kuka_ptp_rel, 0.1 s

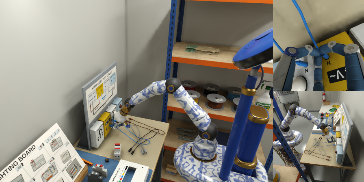R joints 8 39 5 92 -1 22 -38, 685 -32 72, 48 2 -88, 73 56 40, 2, tips 0 -3 134, 13 2 132, -9 4 132. Torso joints 521. Base. Camera 119 1094 1013, 30 -84 -46, -94 -34 1

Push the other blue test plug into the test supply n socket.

PTP_REL {A1 0.06, A2 -0.25, A3 0.03, A4 0.42, A5 0.01, A6 -0.19, A7 -0.02}
GRIP(0.0)
SET_thumb({thumb_x 0.0, thumb_y -3.5, thumb_z 1.5})
SET_index({index_x 2.6, index_y 0.3, index_z 1.4})
SET_middle({middle_x -2.0, middle_y 1.5, middle_z 1.5})
